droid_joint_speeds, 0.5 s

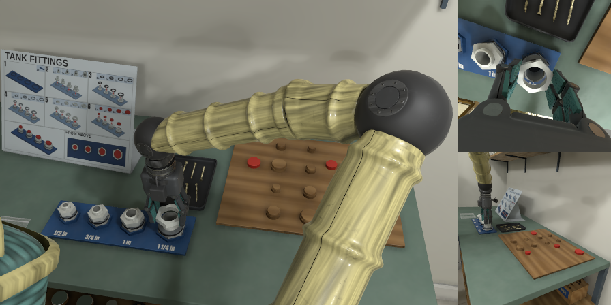R joints 135 25 52 119 -59 -61 73, 591 -20 81, 0 -1 -100, -1 -100 1, 58. Torso joints 507. Base. Camera -39 -262 869, 73 11 -67, 14 -99 -1

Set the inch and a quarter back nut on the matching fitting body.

[-0.01, -0.01, -0.01, -0.01, -0.01, 0.02, 0.00, 0.53, 0.000, 0.000, 0.000, 0.000]
